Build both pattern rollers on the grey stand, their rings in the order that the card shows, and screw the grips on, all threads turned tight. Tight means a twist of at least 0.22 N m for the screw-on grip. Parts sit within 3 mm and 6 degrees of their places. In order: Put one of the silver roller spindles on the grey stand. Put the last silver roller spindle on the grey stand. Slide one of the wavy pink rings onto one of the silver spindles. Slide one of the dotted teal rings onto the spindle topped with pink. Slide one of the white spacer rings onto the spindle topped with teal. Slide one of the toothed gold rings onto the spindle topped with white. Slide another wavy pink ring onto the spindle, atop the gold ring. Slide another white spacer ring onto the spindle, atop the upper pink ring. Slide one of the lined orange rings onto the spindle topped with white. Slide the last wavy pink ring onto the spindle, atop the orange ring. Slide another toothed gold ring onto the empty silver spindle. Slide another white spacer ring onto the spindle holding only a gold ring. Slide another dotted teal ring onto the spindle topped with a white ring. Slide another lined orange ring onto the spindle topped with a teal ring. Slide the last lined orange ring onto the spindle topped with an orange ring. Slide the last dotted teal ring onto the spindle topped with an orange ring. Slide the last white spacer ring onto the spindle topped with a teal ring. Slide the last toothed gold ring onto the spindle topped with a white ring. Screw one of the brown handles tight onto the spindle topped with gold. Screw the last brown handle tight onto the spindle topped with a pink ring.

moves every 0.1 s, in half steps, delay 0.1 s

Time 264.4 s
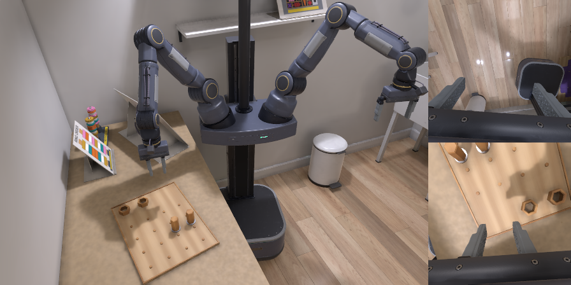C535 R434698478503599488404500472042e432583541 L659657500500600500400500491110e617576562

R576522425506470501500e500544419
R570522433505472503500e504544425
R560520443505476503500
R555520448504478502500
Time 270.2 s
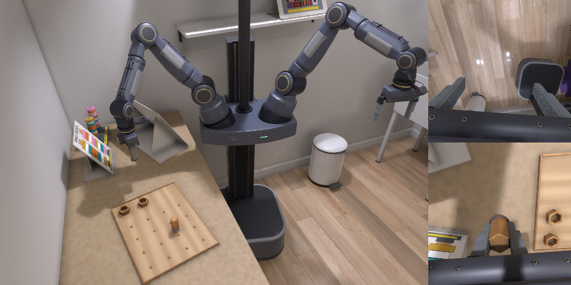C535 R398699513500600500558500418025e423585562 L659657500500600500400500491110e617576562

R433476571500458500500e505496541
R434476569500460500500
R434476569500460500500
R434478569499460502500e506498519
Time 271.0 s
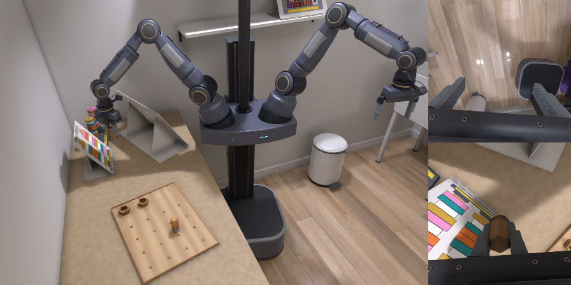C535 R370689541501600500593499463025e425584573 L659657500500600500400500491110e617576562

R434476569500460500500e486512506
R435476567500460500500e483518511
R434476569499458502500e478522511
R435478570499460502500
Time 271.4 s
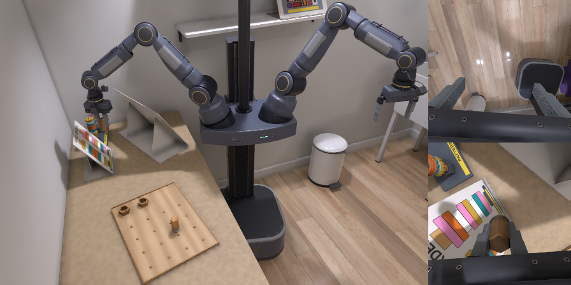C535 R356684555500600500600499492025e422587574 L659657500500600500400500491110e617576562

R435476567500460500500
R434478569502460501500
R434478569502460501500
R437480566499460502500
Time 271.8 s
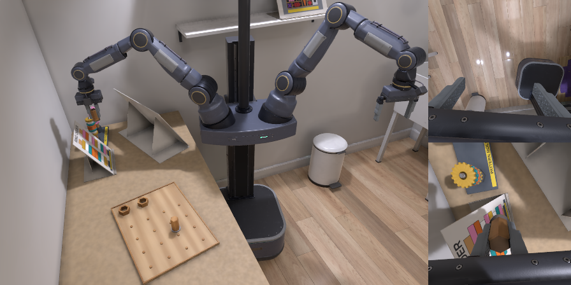C535 R342680570500600500598500521025e416594579 L659657500500600500400500491110e617576562

R439484563499460502500
R445492557500462500500
R460502540502470501500
R478510524502478501500
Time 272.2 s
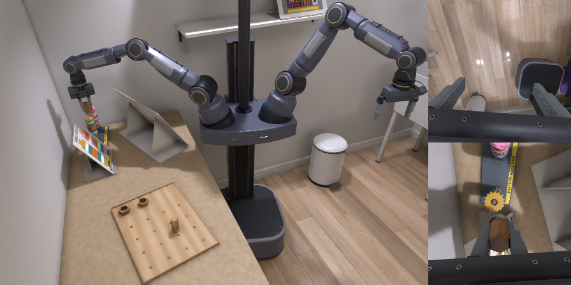C535 R330677582501600500588499547025e408605584 L659657500500600500400500491110e617576562

R492506511
R500500504500496500500
hold
hold
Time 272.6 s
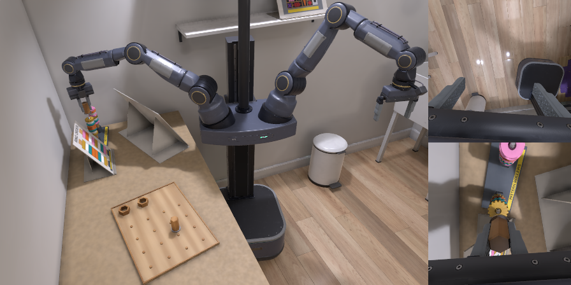C535 R328679584501600500585499553025e405610585 L659657500500600500400500491110e617576562

hold
hold
R501498498
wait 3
R497508505
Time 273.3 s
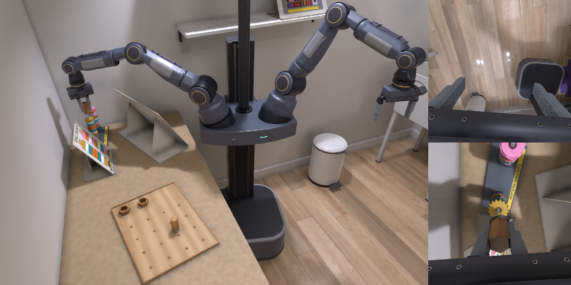C535 R328678584501600500585499553025e405610584 L659657500500600500400500491110e617576562

R494518511
R492528514
R492532514499500502500
R496530507
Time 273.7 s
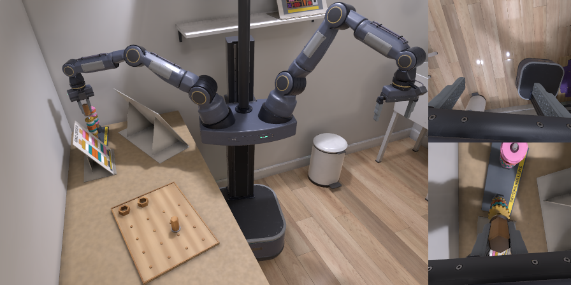C535 R327683586501600500585499553025e404613585 L659657500500600500400500491110e617576562

R500524504500508500500
R500512500500546500500
R502504501500588500500
R502504501500610500500
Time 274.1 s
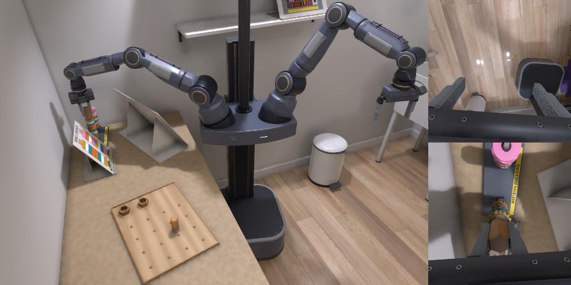C535 R326687586500600500594500534025e403615585 L659657500500600500400500491110e617576562

R502504501500616500500
R502504501500616500500
R502504501500616500500e498498495
R502504501500616500500
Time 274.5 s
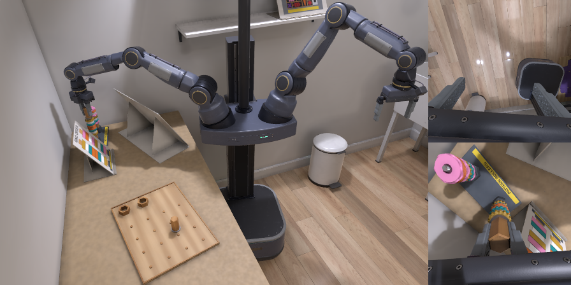C535 R326687586499600500589501455025e403614583 L659657500500600500400500491110e617576562

R502504501498618499500
R503504499498616499500
R503504499501614498500
R503504499500614500500
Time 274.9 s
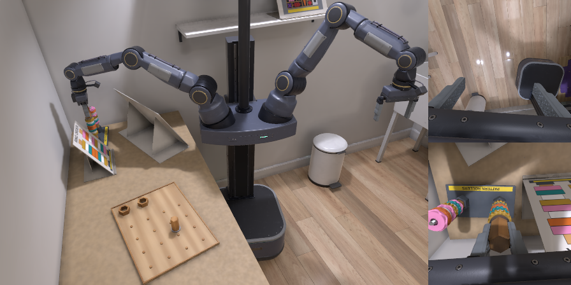C535 R326687587499600500526500404025e403613581 L659657500500600500400500491110e617576562

R503504499498614499500
R502504501498616499500
R503504499498616499500
R503504499498618499500e498502495
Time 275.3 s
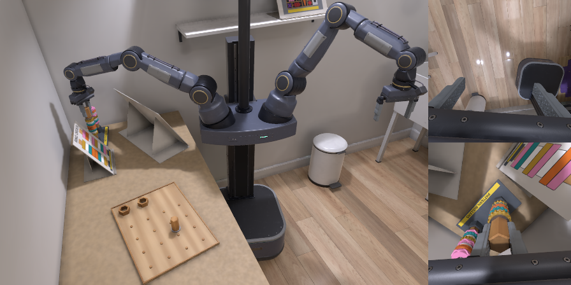C535 R326687587500600500447500415025e402613578 L659657500500600500400500491110e617576562

R503504499498616499500
R503504499498616499500
R501504498500614500500
R501504498500618500500
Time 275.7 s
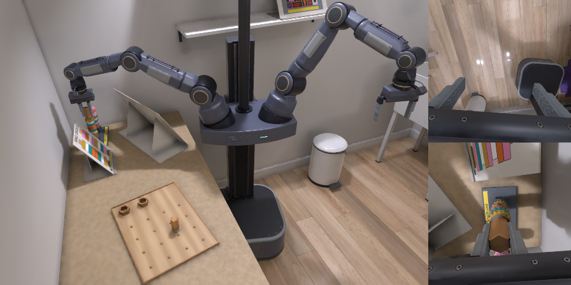C535 R326687587500600500402500482025e402613576 L659657500500600500400500491110e617576562

R501504498498616499500
R503504499498614499500
R503504499500616500500
R501504498500618500500
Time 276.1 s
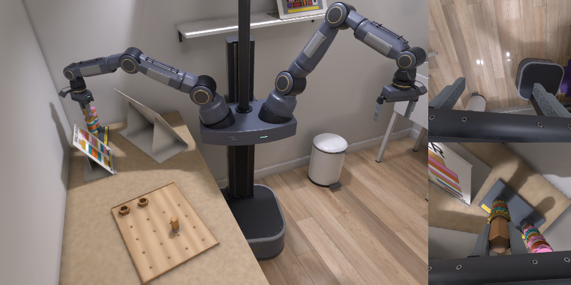C535 R326687587500600500420500560025e402614573 L659657500500600500400500491110e617576562

R501504498500608500500
R501504498500570500500e500500500
R503504499500528500500
hold
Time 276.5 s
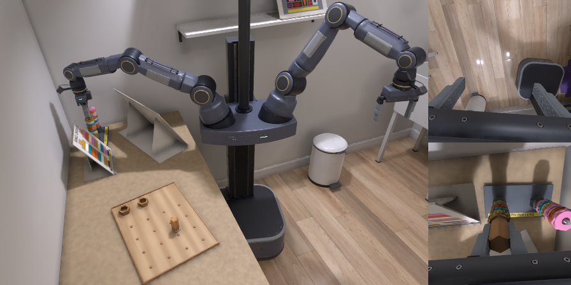C535 R326687586500600501469499595025e401614571 L659657500500600500400500491110e617576562

hold
R500500500498500499513
R500498500498492499500
R502498501498456499500
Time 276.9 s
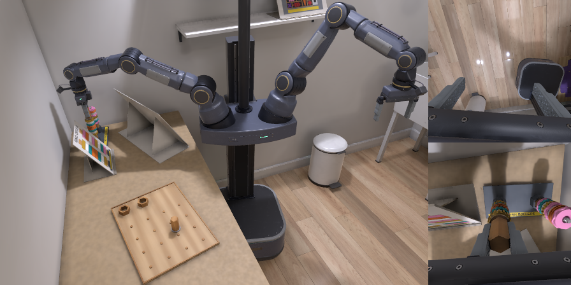C535 R326687587500600500470500595025e401614572 L659657500500600500400500491110e617576562

R503498499500414500500
R502498501500394500500
R500498500499388502500
R502498501498390499500
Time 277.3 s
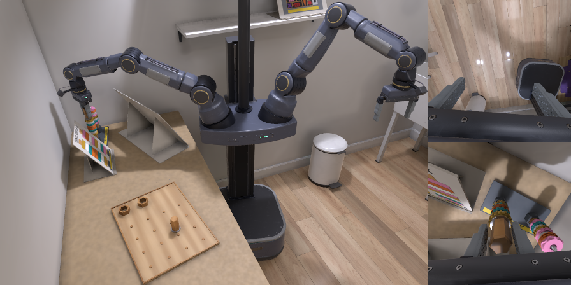C535 R326687586500600500421500561038e402613573 L659657500500600500400500491110e617576562

R504498502500388500500
R502498501500390500500
R502498501500388500500
R502498501500390500500
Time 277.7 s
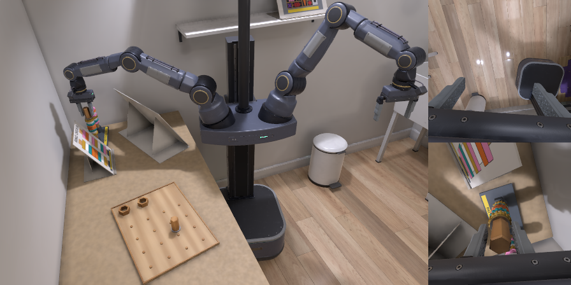C535 R326687586500600500401500485038e402613575 L659657500500600500400500491110e617576562

R502498501498390499500
R501498503500390500500
R502500501500390500500
R502498501500390500500e502502517
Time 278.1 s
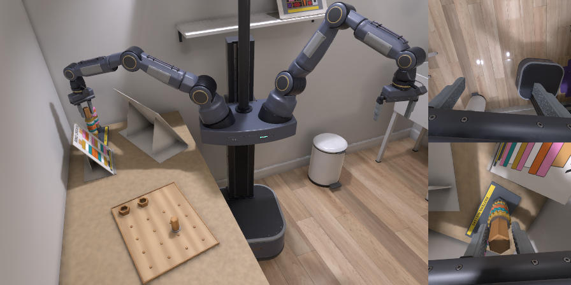C535 R326687586500600500442500419038e402613577 L659657500500600500400500491110e617576562

R502498501500388500500
R502498501500388500500
R502498501500388500500
R502500501500390500500
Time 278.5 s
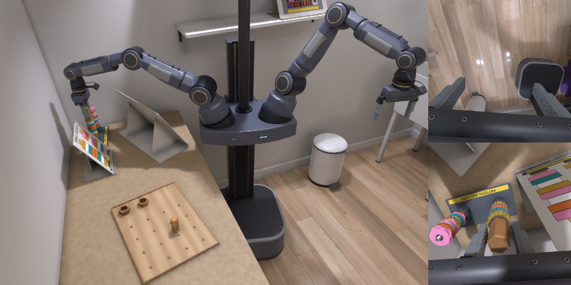C535 R326687586500600500519500402038e403613580 L659657500500600500400500491110e617576562

R500500500500390500500
R500500500500390500500
R502498501500390500500
R502498501500388500500
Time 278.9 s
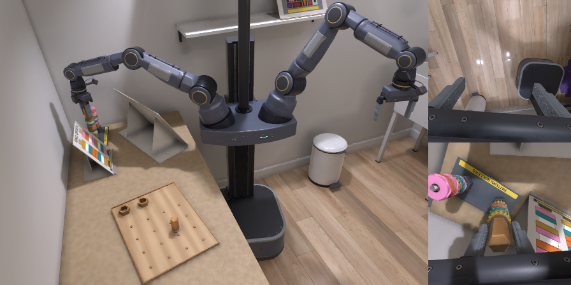C535 R326687586500600500584500445038e403614582 L659657500500600500400500491110e617576562

R502498501500388500500
R502500501500390500500e501506519
R502500501500392500500
R502498501500390500500
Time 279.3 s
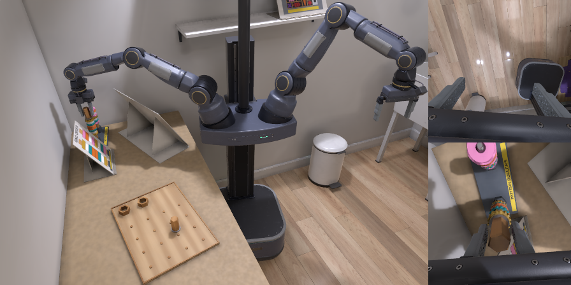C535 R326687586500600500597500522038e403615584 L659657500500600500400500491110e617576562

R502496501500396500500
R502498501500432500500
hold
hold
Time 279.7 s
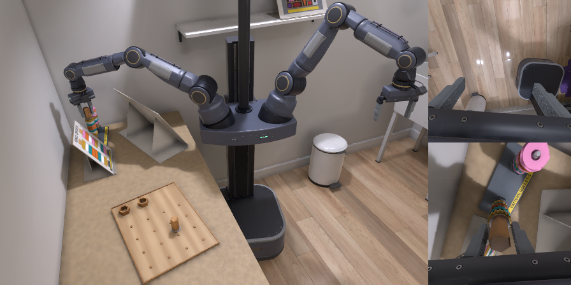C535 R326687586500600500568500574038e403615586 L659657500500600500400500491110e617576562

R502498501500500500462
hold
hold
hold
hold
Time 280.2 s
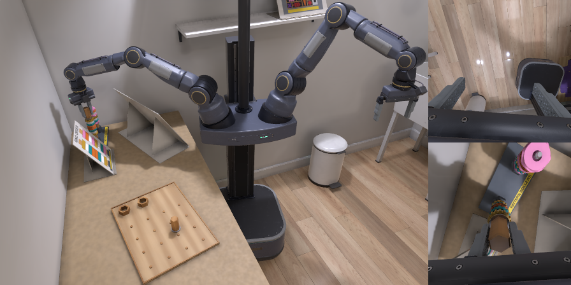C535 R326687586500600500567500574026e403615587 L659657500500600500400500491110e617576562

hold
R500498500500508500500
R500500500500546500500
R502500501500586500500
